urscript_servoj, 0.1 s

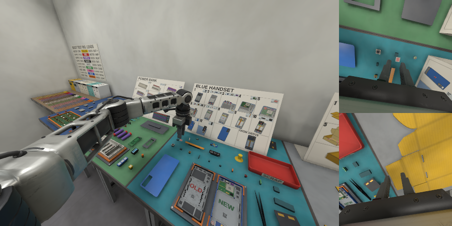R joints 111 60 -112 105 -81 83 -126, 431 -289 84, 0 0 -100, -18 -98 0, 29. L joints 85 32 -84 64 85 -92 119, 566 235 47, -1 1 -100, 100 -3 -1, 24. Torso joints 319. Base. Camera 119 46 421, 77 45 -46, 50 -87 0
servoj([1.9325, 1.0390, -1.9631, 1.8366, -1.4168, 1.4538, -2.2058]) # right
rq_move(188) # right
servoj([1.4824, 0.5671, -1.4640, 1.1171, 1.4755, -1.6023, 2.0820]) # left
rq_move(199) # left
set_torso([0.319])
set_base([0.000, 0.000, 0.0000])

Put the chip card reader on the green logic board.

servoj([1.9322, 1.0391, -1.9630, 1.8358, -1.4160, 1.4535, -2.2067]) # right
servoj([1.4718, 0.5514, -1.4611, 1.0878, 1.4653, -1.5813, 2.1192]) # left
set_base([0.000, 0.000, 0.0001])
